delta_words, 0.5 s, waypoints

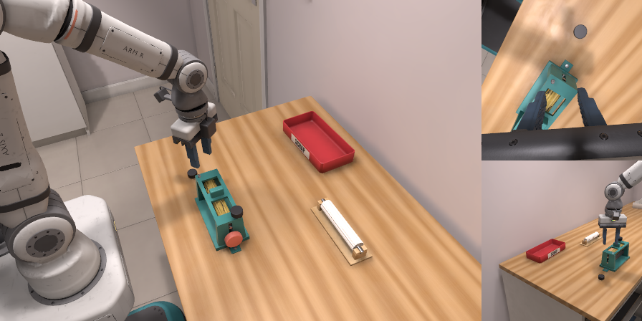R -133 603 681, 0 100 1, 48 -1 88, 42. Base. Camera 750, -4 68 74, 100 7 0

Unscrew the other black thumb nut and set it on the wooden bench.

R right 69 down 2 near 115 cw 58
